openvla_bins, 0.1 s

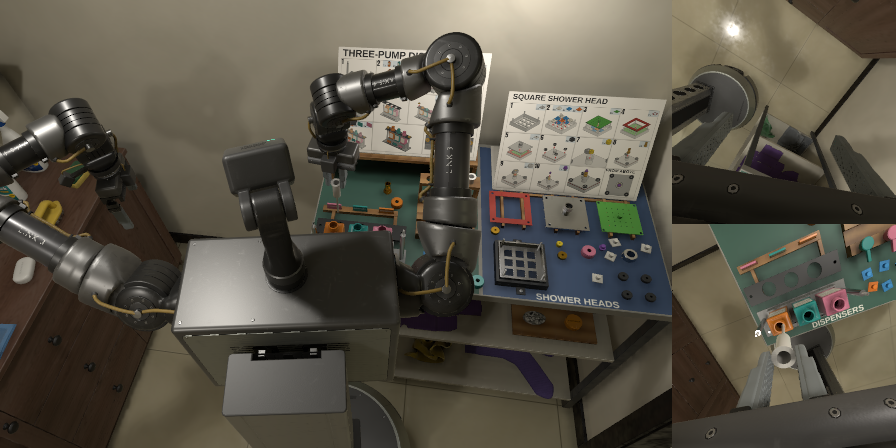R -1 -104 1190, 5 59 81, 95 21 -22, 26. L -493 -47 1170, 5 59 81, -17 -79 58, 110. Base. Camera 2057, -6 -59 -81

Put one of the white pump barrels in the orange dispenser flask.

126 134 133 129 123 122 50 128 128 128 128 128 128 255 128 128 128
